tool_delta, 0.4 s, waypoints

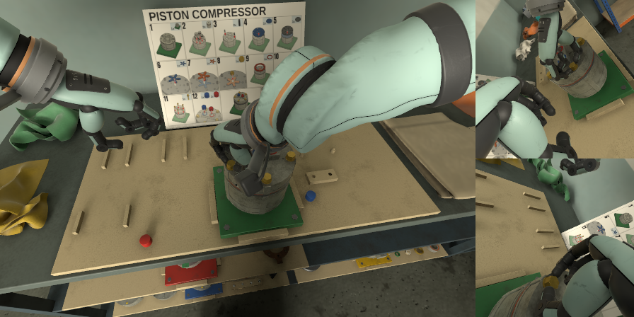R -10 299 224, 1 100 0, -69 1 72, 7, tips 14 25 90, 15 52 92, 6 37 58. L -149 236 217, 0 100 0, -89 0 -45, 15, tips 14 -20 91, 14 -58 91, 5 -37 62. Base. Head -1 37. Camera 459, 0 78 63, 100 0 0

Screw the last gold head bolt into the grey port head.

R500502500499500428497t500502499i500497499m499500504 L500501500500500500501t500500500i500500500m500500500 B500500500
